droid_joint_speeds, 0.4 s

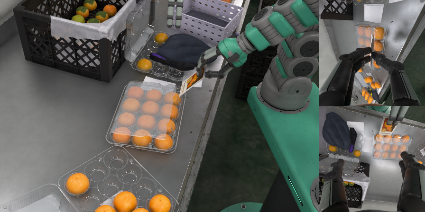R joints 7 1 1 20 -2 33 -85, 455 -279 335, 0 0 -100, 23 97 0, 126, tips 0 -75 146, 12 74 147, -12 74 147. L joints -69 0 -1 33 -57 12 93, 375 -174 176, 63 -18 -76, -70 29 -65, 0, tips 0 7 145, 12 -8 147, -12 -7 147. Camera 680 653 866, -15 -70 -70, -99 16 5

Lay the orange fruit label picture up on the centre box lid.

[0.00, 0.00, 0.00, 0.00, 0.00, 0.00, 0.00, 0.00, 0.000, 0.000, 0.000, 0.000, 0.000, 0.000, 0.000, 0.000, 0.000, 0.42, 0.11, -0.28, -0.06, 0.11, -0.10, 0.27, 1.00, 0.000, 0.000, 0.000, 0.000, 0.000, 0.000, 0.000, 0.000, 0.000]
